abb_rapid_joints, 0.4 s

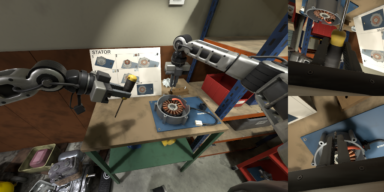R joints 86 46 -76 78 -95 100 -134, 524 -292 119, 0 0 -100, -26 -97 0, 8. L joints 90 44 -86 118 -86 37 -3, 421 -24 194, 21 -81 -55, 97 25 0, 30. Torso joints 377. Base. Head -14 40. Camera 122 -21 419, 74 -19 -65, -25 -97 0
T_ROB_R: MoveAbsJ [85.8,45.9,-76.1,78.1,-95.3,100.0,-133.8], vmax, fine, tool0;
T_ROB_R: g_MoveTo 7.7;
T_ROB_L: MoveAbsJ [89.6,44.0,-85.8,117.7,-85.9,36.9,-3.2], vmax, fine, tool0;
T_ROB_L: g_MoveTo 30.1;
Set_torso [376.7];
Set_base [0.0,0.0,0.0];
Set_head [-14.3,40.2];

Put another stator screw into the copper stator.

T_ROB_R: MoveAbsJ [85.2,51.9,-77.0,101.3,-91.1,99.9,-156.3], vmax, fine, tool0;
T_ROB_R: g_MoveTo 0.0;
T_ROB_L: g_MoveTo 20.3;
Set_base [0.0,-0.1,0.0];
